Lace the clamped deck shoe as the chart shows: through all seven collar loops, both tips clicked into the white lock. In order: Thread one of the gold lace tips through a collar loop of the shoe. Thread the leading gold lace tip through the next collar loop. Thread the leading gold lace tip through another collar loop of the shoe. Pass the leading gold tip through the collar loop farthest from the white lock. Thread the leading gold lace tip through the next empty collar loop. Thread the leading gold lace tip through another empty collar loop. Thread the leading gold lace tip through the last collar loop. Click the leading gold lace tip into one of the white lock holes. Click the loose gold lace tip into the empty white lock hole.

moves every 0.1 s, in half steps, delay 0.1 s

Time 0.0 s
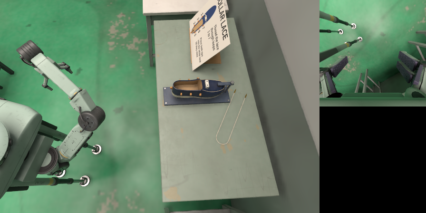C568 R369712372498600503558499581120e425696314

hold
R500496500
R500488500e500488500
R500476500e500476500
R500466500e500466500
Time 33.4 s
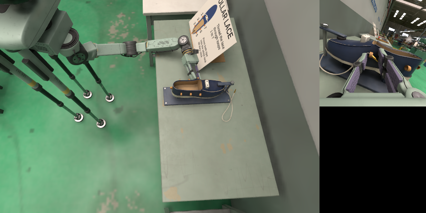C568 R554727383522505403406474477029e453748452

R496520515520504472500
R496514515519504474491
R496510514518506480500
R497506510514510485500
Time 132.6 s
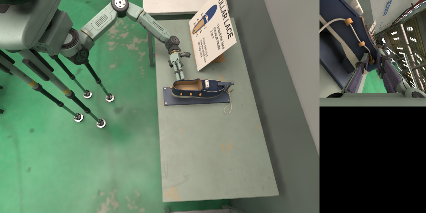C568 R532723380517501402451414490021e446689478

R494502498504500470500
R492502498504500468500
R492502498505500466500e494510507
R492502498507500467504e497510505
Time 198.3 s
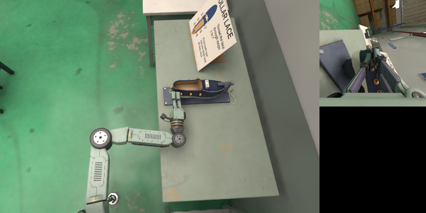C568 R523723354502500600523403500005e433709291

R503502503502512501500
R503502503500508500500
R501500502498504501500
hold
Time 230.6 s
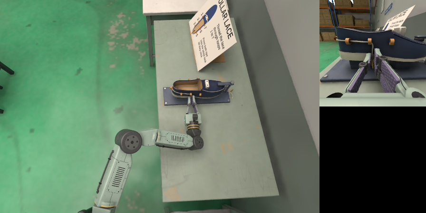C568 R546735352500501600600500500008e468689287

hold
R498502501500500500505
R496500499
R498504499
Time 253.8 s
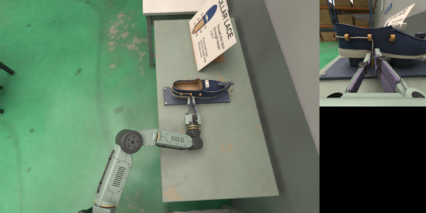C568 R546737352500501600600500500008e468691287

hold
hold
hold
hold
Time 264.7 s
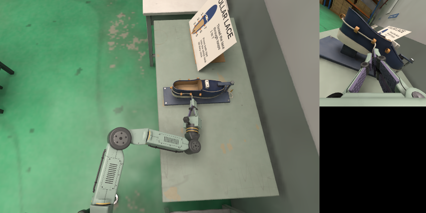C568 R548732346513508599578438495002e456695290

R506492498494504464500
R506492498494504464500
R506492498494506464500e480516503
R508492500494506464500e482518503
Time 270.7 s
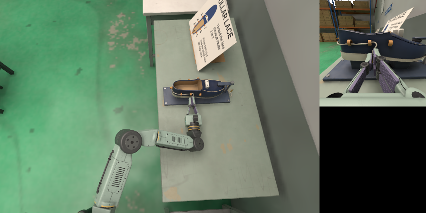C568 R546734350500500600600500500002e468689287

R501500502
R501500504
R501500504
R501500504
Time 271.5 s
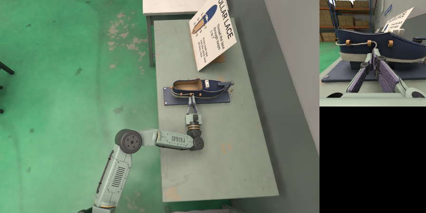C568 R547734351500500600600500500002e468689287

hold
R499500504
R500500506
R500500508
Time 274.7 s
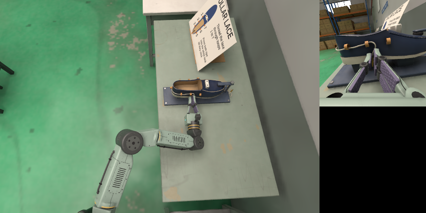C568 R547734352500500600599516500005e469687286

R499500511
R499500511
hold
hold
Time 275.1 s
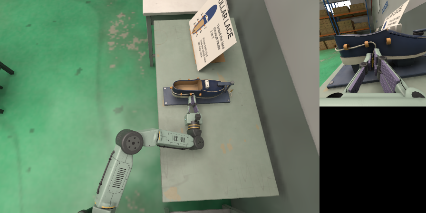C568 R547734352500500600599516500006e469687286

R499500511500500500490
hold
hold
hold
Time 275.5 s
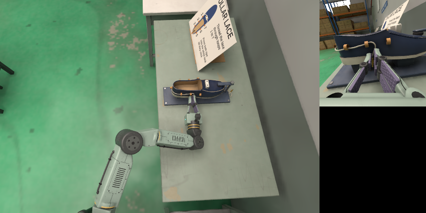C568 R547734352500500600599516500005e469687286

hold
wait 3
R498500507
R499500502
R498500499
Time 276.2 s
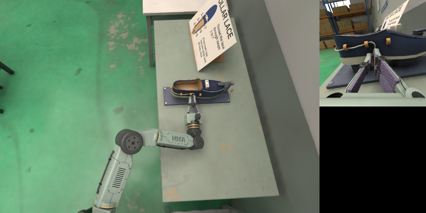C568 R547734352500500600599515500005e469687286

R499498496
R500498494
hold
hold
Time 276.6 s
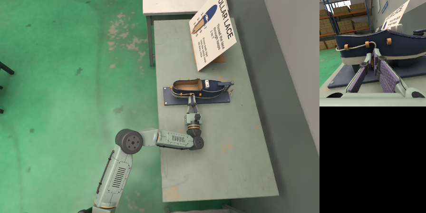C568 R547734351500500600599516500005e469687286

hold
R501500487494498487500
R501500475490494472500
R506500469488492464500
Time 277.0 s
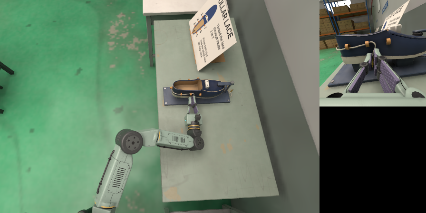C568 R547733349498504600600506501005e468688286

R515500471490492463500
R521502471492492463500
R527504472492490463500e528522494
R530504473495490466500
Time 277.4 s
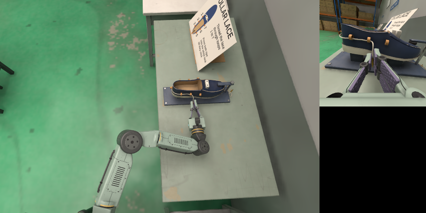C568 R550734343495511599598482507005e471692286

R532502472497490466500
R527506478497490466500
R522504483500490463500
R512502490502490464500
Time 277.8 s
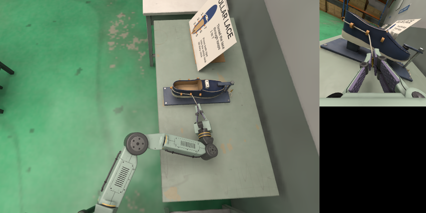C568 R556735338490516598589457516005e477698285

R503496497504488463500
R495488504507488465500
R488480510509490464500
R483474515511490466500
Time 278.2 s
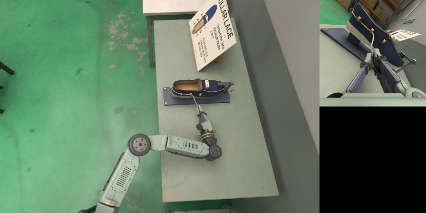C568 R557733338486515598573434520005e477702285

R482468517513490465500e493500504
R482468517516490467500e493500504
R482472517516490467500e492502502
R482480517518492468500
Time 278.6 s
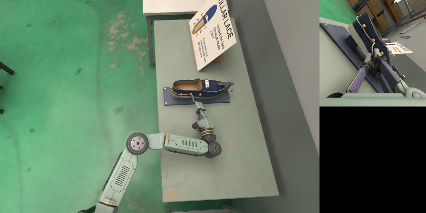C568 R553726341482509598552416517005e475702286

R483482519519492470500
R483482521521494469500
R486490523519496470500
R492496515512498482500
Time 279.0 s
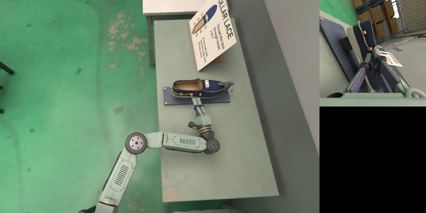C568 R549723346478500598530405506005e474705286

R497498505504498493500
hold
hold
R498502507
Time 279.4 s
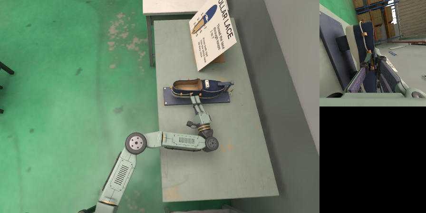C568 R548722347477498597524403503005e474706286

R497500511
R497500511
R501500510
hold
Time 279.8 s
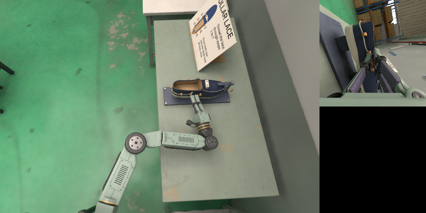C568 R548722349477498597524403504005e473706286

R505502503
R504502501500504500500
R505502503502506501500e494490502
R502502508502518499500
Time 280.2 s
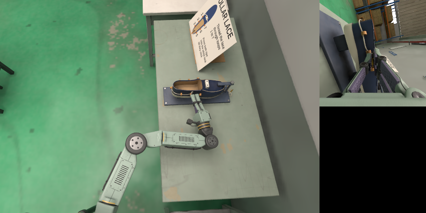C568 R549723350479498598524403503005e473705286

R503502512500530500500
R501504512498536501500
R503500510498534501500
R500500508496530499500
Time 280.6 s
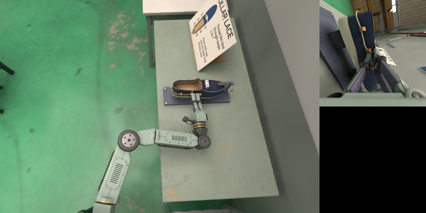C568 R550723352500498600524403498005e460703290

R500500506496522499500
R499500504496512501500
R501500502
hold
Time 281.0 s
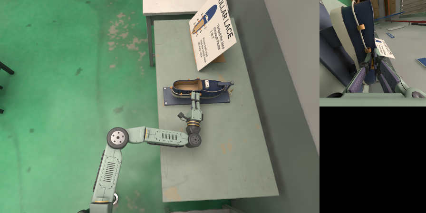C568 R550723353513500599524403497005e454701291

hold
R502500499
R504500499
R504498499
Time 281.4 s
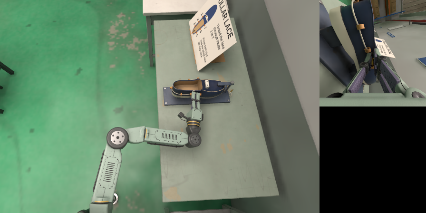C568 R550723353513500599524403497005e454702291

R502494499500500500510
R500494500500500500509
hold
hold
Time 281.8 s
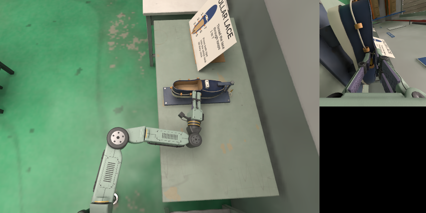C568 R550722353513500599524403497015e454701291

hold
R504500499
R508500500
R510502499502500506500
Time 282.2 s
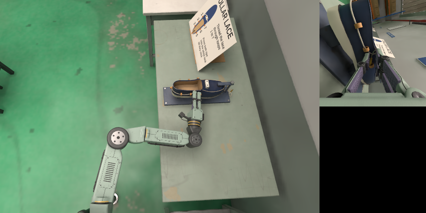C568 R551722353513500599524403497015e455701291

R512504499501500512503
R512502499504500522500
R510502499504500530506e517474495
R510502499505500534500
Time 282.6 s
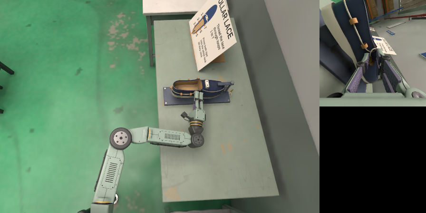C568 R553723353513500599539408495021e458699290

R510502499506500536503
R506504500504500536500
R506504498504500536500
R504504499504500536500
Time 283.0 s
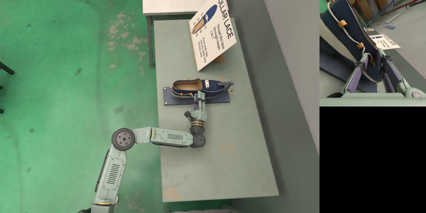C568 R555724353513500599562422492024e462694289

R504504499504500538504
R504504499504500536500
R506504498504500536500
R506504500506500536500e519478493
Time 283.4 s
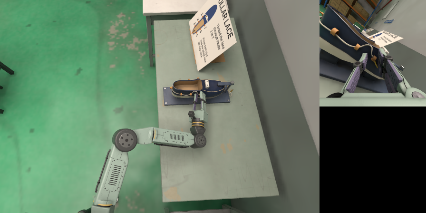C568 R556725352513500599581442490028e464690288

R506506500506500536504
R508504498504500536500
R506506498503500534500
R504502499502500520500
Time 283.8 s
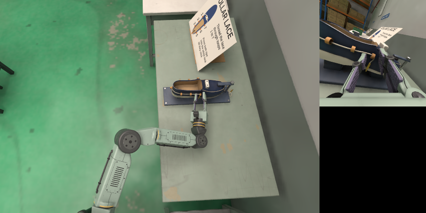C568 R557726352513500599593466488032e468686286

R502500499
R500500500500500500500
hold
hold
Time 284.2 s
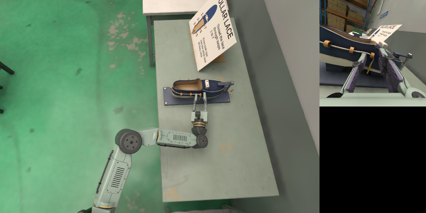C568 R558726352513500599594469488032e469686286

hold
hold
hold
hold
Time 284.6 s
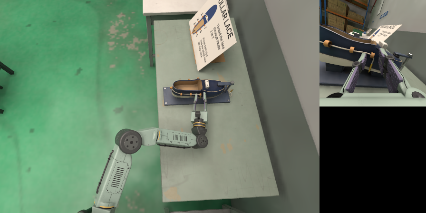C568 R558726352513500599594469488032e469686286

hold
hold
hold
hold
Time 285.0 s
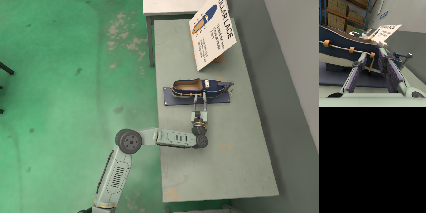C568 R558726352513500599594469488032e469686286

hold
hold
hold
hold
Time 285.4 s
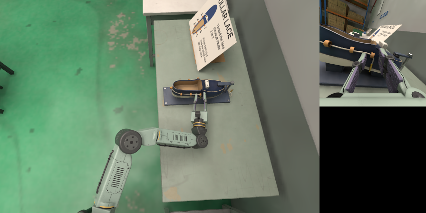C568 R558726352513500599594469488032e469686286

hold
hold
hold
hold
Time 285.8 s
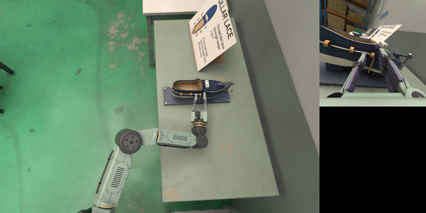C568 R558726352513500599594469488032e469686286

hold
hold
R501506498502500514500
R501512498504500528496
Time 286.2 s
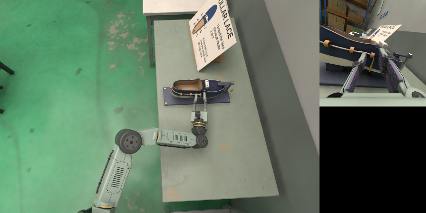C568 R558727352513500599596476488032e469686286

R503512495502498531500
R504510493501496527500
R506508492501496525500
R505510495498496523492
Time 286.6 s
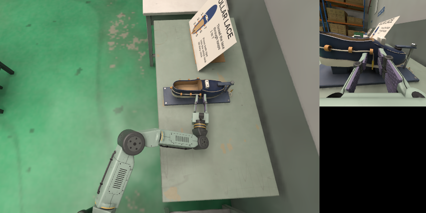C568 R559729351510502599599496490027e472685285

R504508499498498515500
R501506502
R501504502
Re505494496
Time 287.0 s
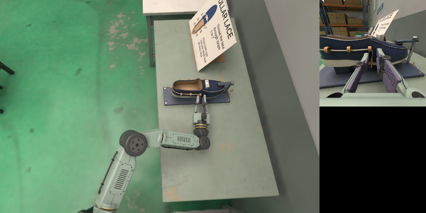C568 R559730351510503599600500490020e474685284

hold
R500498500500500500493
hold
hold
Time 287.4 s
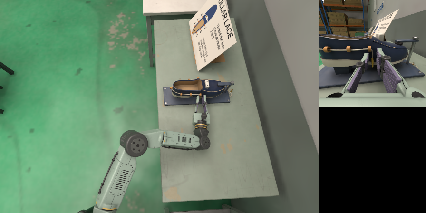C568 R559730351510503599600500490016e474684284

hold
hold
hold
hold
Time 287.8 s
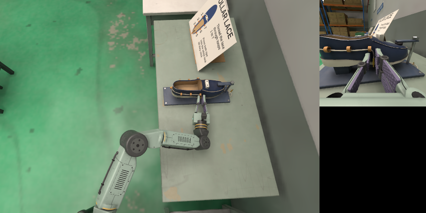C568 R559730351510503599600500490013e474684284

hold
hold
hold
hold
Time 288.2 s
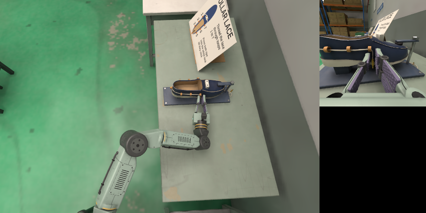C568 R559730351510503599600500490013e474684284

hold
hold
hold
hold
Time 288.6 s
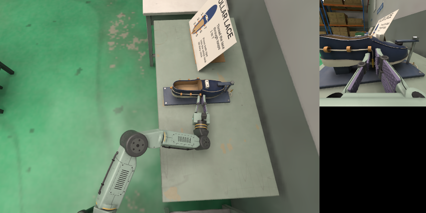C568 R559730351510503599600500490013e474684284

hold
hold
hold
hold
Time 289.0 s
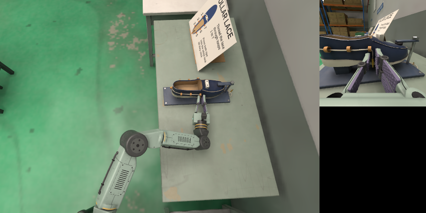C568 R559730351510503599600500490013e474684284

hold
hold
hold
hold
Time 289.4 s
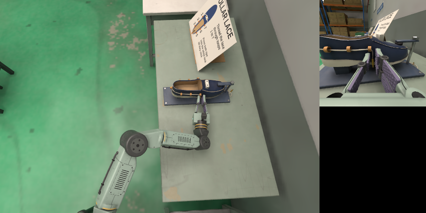C568 R559730351510503599600500490013e474684284

R501504504
R502506508
hold
R501502502
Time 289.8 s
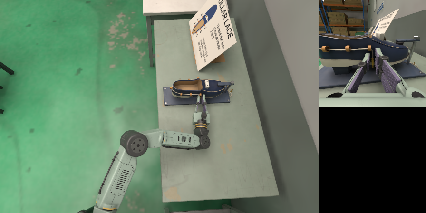C568 R559731352509503600600500491013e475685284

hold
hold
hold
hold
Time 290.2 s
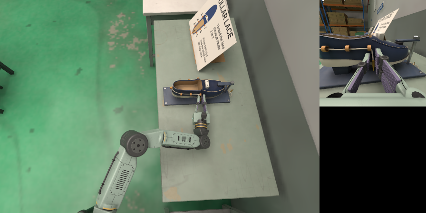C568 R559731352510503599600500490013e475685284

hold
hold
hold
hold
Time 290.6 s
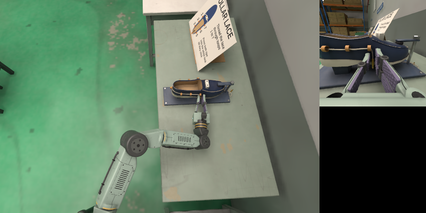C568 R559731352510503599600500490013e475685284

hold
hold
hold
R501504502
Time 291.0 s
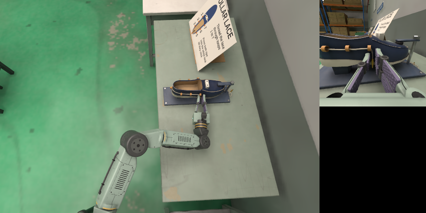C568 R559731352510503599600500490013e475685284

R501506504
hold
hold
hold
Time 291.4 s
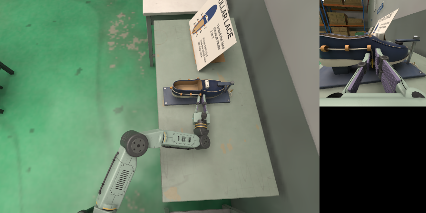C568 R559731352510503599600500490012e475685284

hold
hold
hold
hold
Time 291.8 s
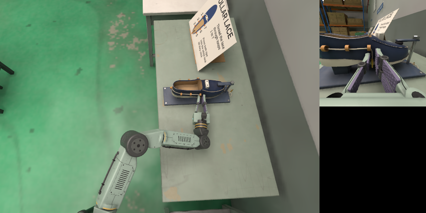C568 R559731352510503599600500490012e475685284

hold
hold
hold
R499504504494500502500
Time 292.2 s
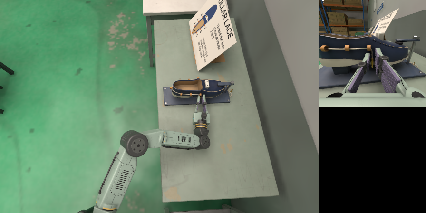C568 R559731352510503599600500490012e475685284

R499504504490500503500
R499502502492498502500
R499502502
hold
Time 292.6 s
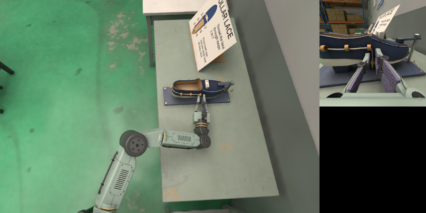C568 R559731352509508599600501491013e474684284

R499500502500500500497
hold
hold
hold
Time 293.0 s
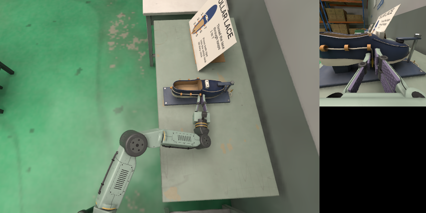C568 R559731352509508599600501491010e474684284

R499500502500500500490
hold
hold
hold
